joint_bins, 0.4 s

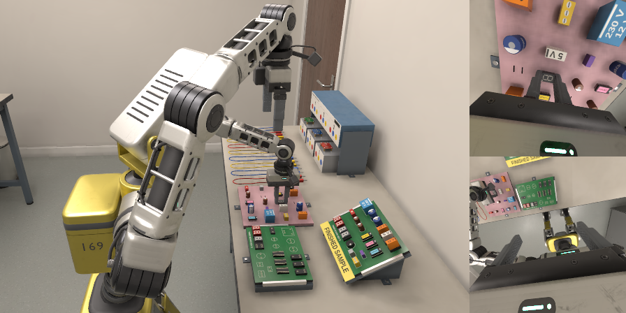R joints 160 -13 -130 48 -8 110 -132, 337 52 476, 0 0 -100, 0 -100 0, 110. L joints 90 63 -105 87 91 -75 111, 467 385 14, 0 0 -100, -100 5 0, 24. Torso joints 412. Base. Camera 149 -753 793, 11 88 -46, 99 -12 1

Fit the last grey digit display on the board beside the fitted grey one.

128 128 128 129 128 128 128 255 134 130 131 132 129 119 124 0 128 128 128 128
